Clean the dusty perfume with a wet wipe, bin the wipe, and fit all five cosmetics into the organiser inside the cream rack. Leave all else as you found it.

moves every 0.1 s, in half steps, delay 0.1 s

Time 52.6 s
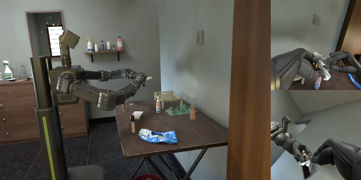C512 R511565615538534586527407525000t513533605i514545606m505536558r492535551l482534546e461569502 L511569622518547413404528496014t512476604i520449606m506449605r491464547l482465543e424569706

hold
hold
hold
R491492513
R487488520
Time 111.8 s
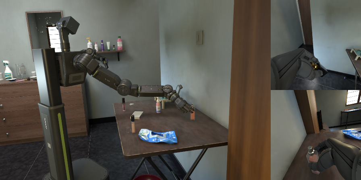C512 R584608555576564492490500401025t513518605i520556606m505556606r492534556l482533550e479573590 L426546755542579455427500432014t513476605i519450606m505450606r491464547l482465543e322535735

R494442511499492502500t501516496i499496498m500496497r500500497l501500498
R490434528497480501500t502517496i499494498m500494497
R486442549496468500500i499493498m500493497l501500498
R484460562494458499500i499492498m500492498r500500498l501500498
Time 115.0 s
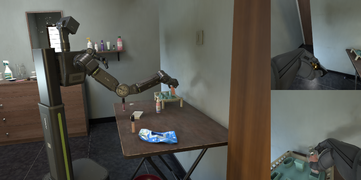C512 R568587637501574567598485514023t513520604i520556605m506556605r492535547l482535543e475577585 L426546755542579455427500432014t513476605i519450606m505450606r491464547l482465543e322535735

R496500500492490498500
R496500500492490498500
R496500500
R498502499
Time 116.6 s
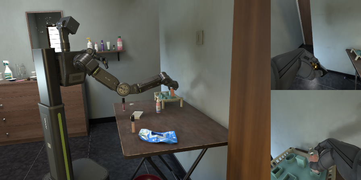C512 R568591637493573568598492519023t513520604i520555605m506556605r492535547l482535543e476576586 L426546755542579455427500432014t513476605i519450606m505450606r491464547l482465543e322535735

R514518487511500517500
R507518490t503515496i500493498m499492496r499501499
R503516495504502505500
R499512497
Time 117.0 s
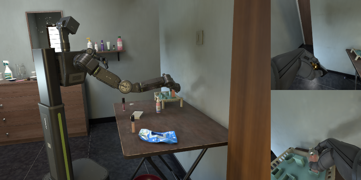C512 R570594635486567573598499519023t514520604i520555605m505555605r492536547l482535543e480571587 L426546755542579455427500432014t513476605i519450606m505450606r491464547l482465543e322535735

R496508498
hold
hold
R498498499
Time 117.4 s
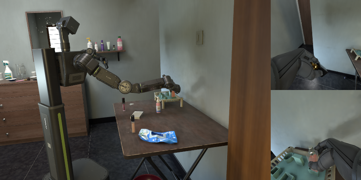C512 R570596635487567573598499518023t514520604i521555605m505555605r491536547l482535543e480572587 L426546755542579455427500432014t513476605i519450606m505450606r491464547l482465543e322535735

Rt500515496m500493498
hold
Rt500511497i499495499m500495498
R498496499t500504499i500498500m500498499
R498494499t501499500i500501500m500500499
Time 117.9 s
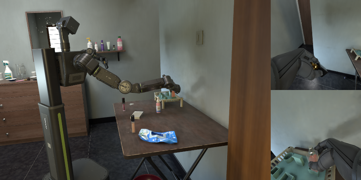C512 R570596635487567573598499518023t514520604i521555605m505555605r491536547l482535543e480571587 L426546755542579455427500432014t513476605i519450606m505450606r491464547l482465543e322535735

Rt501499500i500501500m500501500
Rt501498500i500502500m500502500
Rt500498500i500503500m500503500
R497496496t500495500i500507500m500507500r500499501l500500501
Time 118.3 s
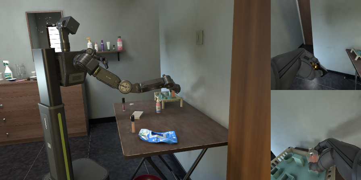C512 R570595635487567573598499518027t514517604i521557605m505557605r491536547l482535543e480571587 L426546755542579455427500432014t513476605i519450606m505450606r491464547l482465543e322535735

R496484482t499490500i500512500m500512500l501498502
R498470465m500511500r500498505l500498504
R497456453t499495500i499507500r500499504l500499503
R501446451l500500502
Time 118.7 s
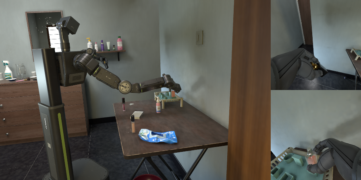C512 R570593633487567573598499518045t514510604i521568605m505567605r491535549l482533545e480572585 L426546756542579455427500432014t513476605i519450606m505450606r491464547l482465543e322535735

R504432457r500500502l500501503
R507418465
R508414475r500500502
R508420480
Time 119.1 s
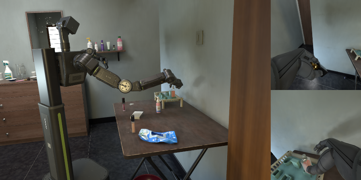C512 R571582625487567573598499518050t513508604i520570605m505570605r491534552l481534548e481569581 L426546755542579455427500432014t513476605i519450606m505450606r491464547l482465543e322535735

R506448488r500500502
hold
Rr500500502
hold
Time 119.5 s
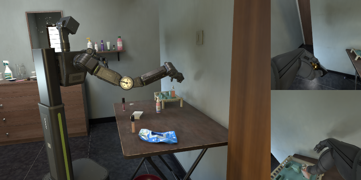C512 R573572622487567573598499518050t513508604i520570605m505570605r491534554l481534549e484564580 L426546755542579455427500432014t513476605i519450606m505450606r491464547l482465543e322535735

hold
B500501498
B502502490
B504504479
R498498499 B505507468
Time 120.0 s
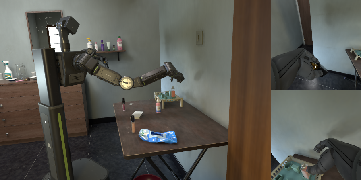C512 R573571620488567573598499517050t513508604i520570605m505570605r491534555l481534549e484564579 L427546755541579454426500433014t513476605i519450606m505450606r491464547l482465543e324535736

B506509458
B508511449
Lt503479493i499511496 B510513441
B511514434
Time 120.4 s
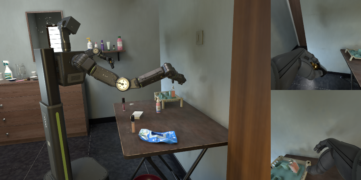C512 R571571600497567574600499505050t513508604i520570605m505570605r491534555l481534549e478564569 L444546751535579450418500443014t513476605i519450606m505450606r491464547l482465543e338535745

B512515428
B513516424
B514517422
B514517421
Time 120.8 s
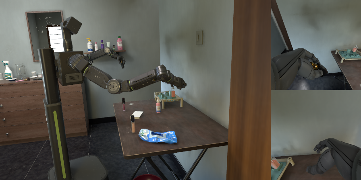C512 R564571565512567573599499484050t513508604i520570605m505570605r491534555l481534549e466564555 L471546740524579443408500461014t514476605i520450606m505450606r491464547l482465543e367535756

B513516422
B513516424
B512515428
B511514433
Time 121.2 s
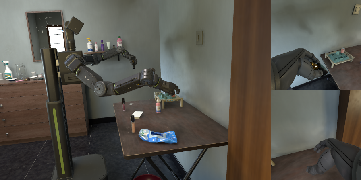C512 R547571530529567568592499461050t513508604i520570605m505570605r491534555l481534549e449564543 L498546722510579439401500484014t514476605i520450606m505450606r491464547l482465543e400535762

B510512441
B509511449
B507509458
B505507467
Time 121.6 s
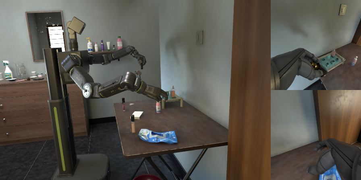C512 R528571505541567562584499445050t513508604i520570605m505570605r491534555l481534549e435564536 L515546703499579438400500502014t514476605i520450606m505450606r491464547l482465543e426535760

B503505478
B502502490
hold
hold
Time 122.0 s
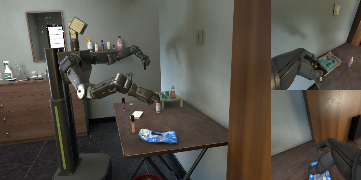C512 R520571497546567559579499439050t513508604i520570605m505570605r491534555l481534549e429564534 L521546695494579439400500509014t514476605i520450606m505450606r491464547l482465543e436535758

hold
hold
R473508509500508500500e463530497
R448522518499518502500e428560501
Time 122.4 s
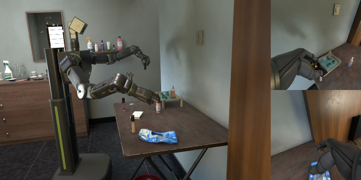C512 R520571497546567559579499439050t513508604i520570605m505570605r491534555l481534549e429564534 L521546695494579439400500509014t514476605i520450606m505450606r491464547l482465543e436535758

R419536530499526502500e397588512
R402542537500532500500e388594530
R391546541499536502500e388594548
R388548539499536502500
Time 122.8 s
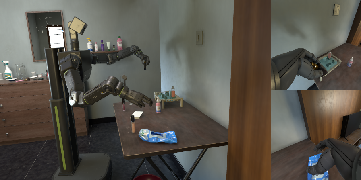C512 R509577501553568551570499428049t513508604i520570605m505570605r491534555l481534549e413577536 L521546695494579439400500509014t514476605i520450606m505450606r491464547l482465543e436535758

R388550539501536503500
R388552539501536503500
R398558542501536503500
R415566542499534502500
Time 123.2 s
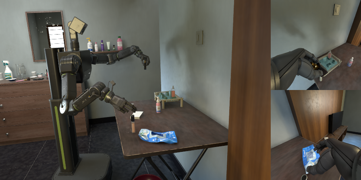C512 R489586507563569537551500414049t513508604i520570605m505570605r491534555l481534549e394592548 L521546695494579439400500509014t514476605i520450606m505450606r491464547l482465543e436535758

R458566537499524502500
R496558529501514503500
R513538518
hold
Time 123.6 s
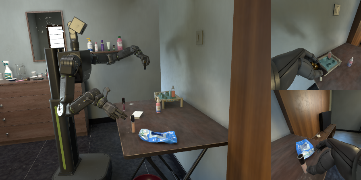C512 R480597514567569526536500407049t513508604i520570605m505570605r491534555l481534549e385599563 L521546695494579439400500509014t514476605i520450606m505450606r491464547l482465543e436535758

R501506503500500500500
hold
hold
hold
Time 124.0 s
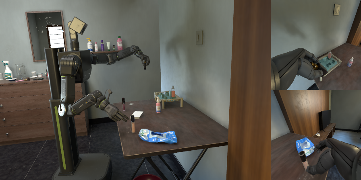C512 R481599515567570526536500407049t513508604i520570605m505570605r491534555l481534549e386599565 L521546695494579439400500509014t514476605i520450606m505450606r491464547l482465543e436535758

hold
R499500497
R497500496
hold
hold
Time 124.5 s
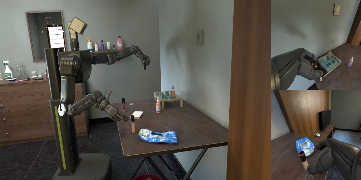C512 R481600514567570526536500407049t513508604i520570605m505570605r491534555l481534549e386599564 L521546695494579439400500509014t514476605i520450606m505450606r491464547l482465543e436535758

R498498499
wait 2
R512512504t500505500i500495500m500495500l501499501
R524526510
R534536513t500505500
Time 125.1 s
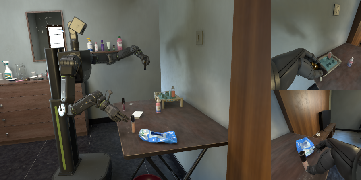C512 R482601515567570526536500407046t513510604i520568605m505568605r491534556l482533550e386599565 L521546695494579439400500509014t514476605i520450606m505450606r491464547l482465543e436535758

R536538514t500504500i500495500m500495500
R536538514t499504500i500495500m500495500
R533534515t499504500i500495500
R520524508t500504500i500495500m500496500 Lt504479493
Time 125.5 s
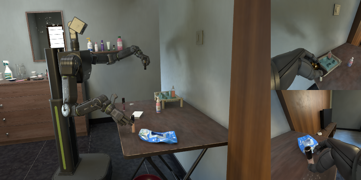C512 R489608517567570526536500407034t513515604i520562605m505562605r491534556l482533550e391600567 L521546695494579439400500509014t514476605i520450606m505450606r491464547l482465543e436535758

Rt500504500i500495500m500496500
R500502500t500504500i500494500m500496500
Rt500504500i500494500m500496500
Rt500504500i500494500m500496500
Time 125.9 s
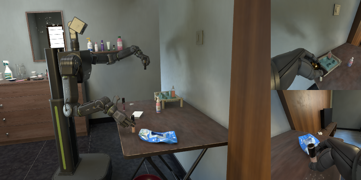C512 R491610518567570526536500407025t513519605i520556606m505558605r491534556l482533550e392601568 L521546695494579439400500509014t515476605i520450606m505450606r491464547l482465543e436535758

Rt500505500i500494500m500496500
Rt500505500i500494500m500496500
R500494500t500505500i500494500m500495500
R501470503t500500499i500499499m500495500
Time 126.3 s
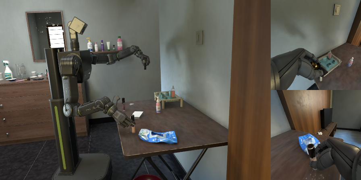C512 R491610518567570526536500407016t513523605i520551606m505553605r491534556l482533550e392601569 L521546695494579439400500509014t515476605i520450606m505450606r491464547l482465543e436535758

R506442510500498500500t500499499m500495500
R527426534500494500500t501505499i499495499m500500499
R549428561500488500500t501511498i499493499m500499499r500500499l500500499
R568440582498482499500t501513498i499493499r500500497l500500498 Lt502479492i497512495m500507497
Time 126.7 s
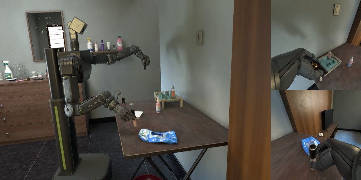C512 R494601522566570527538500407015t512522605i520549606m505550605r491534556l482533550e395600567 L521546695494579439400500509014t515476605i520450606m505450606r491464547l482465543e436535758

R577450591499480497500i499493498m500497499
R581454596499480497500t502510498l501500498e563490508
R580456598501480498500r500500498l501501498e559484490
R580456598500480500500i498492497r500500498e560480488
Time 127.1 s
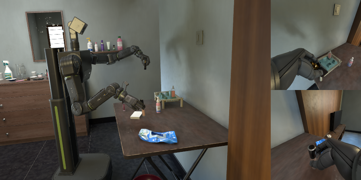C512 R508591538563570534548499412013t512524605i521549606m506551605r491534553l482533548e406599569 L521546695494579439400500509014t515476605i519449606m506450606r491464547l482465543e436535758

R578458597500480500500 Lt501480493
R577460598499478497500r500500498l500500498
R576462602499478497500e568474508
R571468606499478497500e562472503
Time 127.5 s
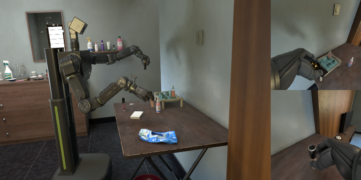C512 R523584556559570541559498419013t512524605i521549606m506551605r492534551l482534546e418595569 L521546695494579439400500509014t515476604i519449606m506450606r491464547l482465543e436535758

R567472609501478498500r500501498l500501499e560470506
R563480614501476498500e556468504
R559484616500476500500e554468508
R553492620498476499500e552466504
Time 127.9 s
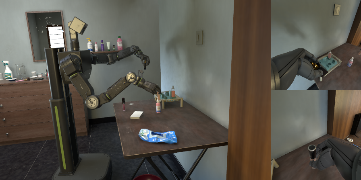C512 R535580577553570549569498428013t512524605i521549606m506551605r492535549l482535544e429590570 L521546695494579439400500509014t515476604i519449606m506450606r491464547l482465543e436535758

R548496621499476497500e549468514
R542504623501474498500e545468512
R539508626501474498500e547464513 Lt500480493i499512496
R536512627501476498500e550458508
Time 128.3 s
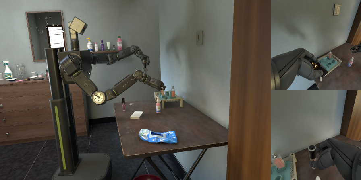C512 R544580599545570555579497439013t512524605i521549606m506551605r492535549l482535544e438584572 L521546695494579439400500509014t515476604i519449606m506450606r491464547l482465543e436535758

R534514626501476498500e552450509
R533516623501476498500e552450522
R531520615500476500500t503510498r500501499e546456542
R520534587500482500500
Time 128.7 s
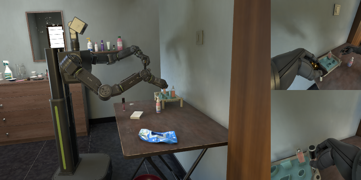C512 R551583623537570561587496452013t512524605i521548606m506551605r492535549l482535544e447576574 L521546695494579439400500509014t513475604i520449606m506449606r491464547l482465543e436535758

R511546553500488500500
R504538522
hold
R498504499501500498500
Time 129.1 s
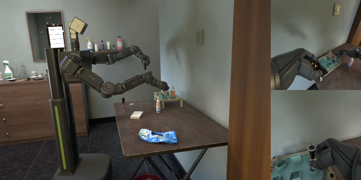C512 R553589632532570563591496458013t512523605i521548606m506550605r492536548l482535544e450574581 L521546695494579439400500509014t513475604i520449606m506449606r491464547l482465543e436535758

R496500498
Lt503480493m499509496
hold
R498500499508498502500
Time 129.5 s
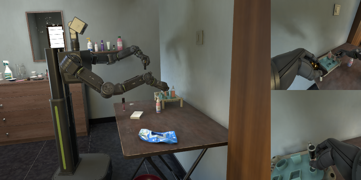C512 R553590632533570563591495458013t512523605i521548606m506550605r492536548l482535544e450574581 L521546695494579439400500509014t513475604i520449606m506449606r491464547l482465543e436535758

R499502497515498501500
R499502497520498501500
R497502496520498501500
R497500496
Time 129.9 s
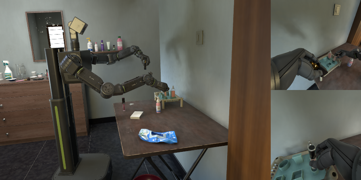C512 R553590632532565569591500459013t512523605i521548606m506550605r492536548l482535544e450575581 L521546695494579439400500509014t513475604i520449606m506449606r491464547l482465543e436535758

R497502496506498501500
R498504499
R498506499
R496508498
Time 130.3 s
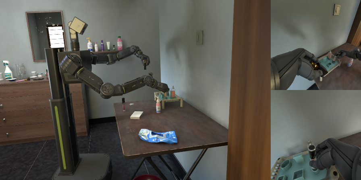C512 R553591632530562572592502460013t512523605i521548606m506550605r492536548l482535544e449575580 L521546695494579439400500509014t513475604i520449606m506449606r491464547l482465543e436535758

R496508498
R496506495
R496502495 Lt504480493
R494500495
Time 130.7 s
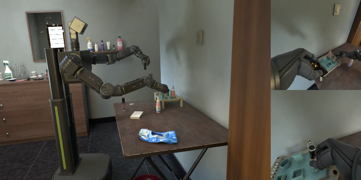C512 R553593632530562572592502460013t512523605i521548606m506550605r492536548l482535544e449575581 L521546695494579439400500509014t513475604i520449606m506449606r491464547l482465543e436535758

R494500495
R496500498495500504500t504510497m499498499
R501502503489500508500
R505504507485500512500
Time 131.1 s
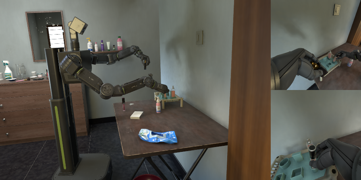C512 R553593632529563572591503460013t513523605i521548606m505550605r492536548l482535544e449576580 L521546695494579439400500509014t515476604i520449606m506449606r491464547l482465543e436535758

R506506510482500513500
R506510510482500513500
R506512510485500512500 Lt502480494i498513495
R503514506489500508500t502510498i498492497m500499500
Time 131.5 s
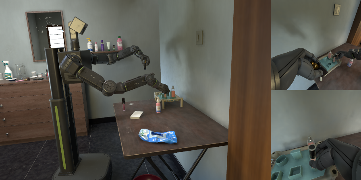C512 R554595634524573564591506459013t513523605i521549606m505550605r492536548l482535544e452571584 L521546695494579439400500509014t515476604i520449606m506449606r491464547l482465543e436535758

R499514502
R496510498
R496508498
hold
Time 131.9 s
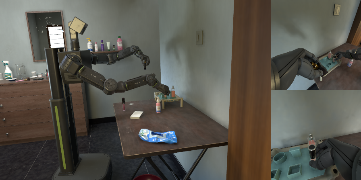C512 R555598634522575562591507459014t513523605i520548606m505550605r492536548l482535544e454570586 L521546695494579439400500509014t514476605i521450606m506449606r491464547l482465543e436535758

hold
hold
R499500497t500507498i499494498 L509512482504498497500
R498498499t500502500i500498500m500499500 L520526465509494496500
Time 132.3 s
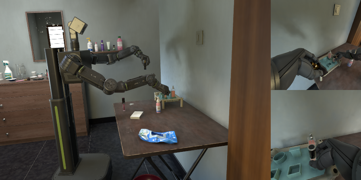C512 R555598634522575562591507459014t513523605i521548606m505550605r492536548l482535544e454570586 L521546695495579439400500509014t514476605i521450606m506449606r491464547l482465543e436535758

Rt500499500i500501500m500501500 L531544444515490492500
Rt500499500i499501500m500502500 L539554433518488491500
Rt500498500i499502500m500503500 L543562425521486490500
R496496495t500498500i500503500m500503500 L545562422522486489500
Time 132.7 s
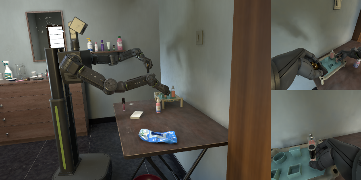C512 R555598634522576562591507459017t513521605i521550606m505551605r492536548l482535544e454569586 L527555686501584446400503504014t514476605i521450606m506449606r491464547l482465543e442538754

R489484486t500495500i500507500m500506500r500500501l500500501 L545562422522484489500
R483468476t500491499i500514499m500511500l500500502 L546562420522484489500
R478458468t500487499i500517499m500515500r500498505l500498504 L546564420522484489500
R476452463t500486499i500517499m500516500 L544566419523486487500
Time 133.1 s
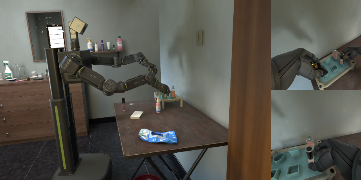C512 R553595632522576562591507459032t513515605i520559606m505560605r492536549l482535545e453570584 L536567673510590458401509496014t514476605i521450606m506449606r491464547l482465543e452542743

R480448460t500491500r500500503l500499502e497496458 L545566422523486487500
R481442459t500496500r500500503l500500501e501488458 L545566422522486489500e545524404
R485430452r500500502l501500501 L542568427519486490500e540522401
R485420447i499501500r500500502 L536568435517488489500
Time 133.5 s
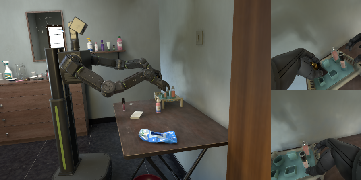C512 R550585625523576562591506459056t513505604i521573605m505573605r492534554l482533548e452571576 L545579659519594471402516489014t514476605i521450606m506450606r491464547l482465543e461547728

R488424449r500500501l501500501 L523564456514490491500
R490436459l500500501 L512556477
R492460476 L504536493
R495480488
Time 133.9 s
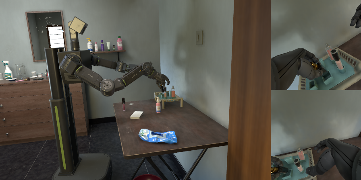C512 R548573616522575562591507459056t513505604i520574605m505573605r492534555l482533549e452567569 L550590652524595479403521486014t514476605i521450606m506450606r491464547l482465543e464551715

L497504501
hold
hold
hold
R497498501
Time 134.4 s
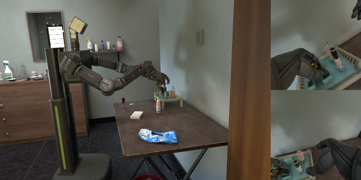C512 R548572615522575562591507459056t513505604i520574605m505573605r492534555l482533550e452566568 L550592652524595479403522486014t514476605i521450606m506450606r491464547l482465543e464553714

hold
R496496503
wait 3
L498498499502500501500
L500500500501498503500
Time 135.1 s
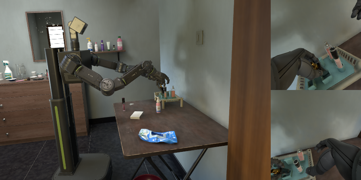C512 R548571616522575562591507459056t513505604i520574605m505573605r492534555l482533550e452566568 L550592652524595479403522485014t514476605i521450606m506450606r491464547l482465543e464553714

L500502500501498503500
L498506499
L498508499
L496510500
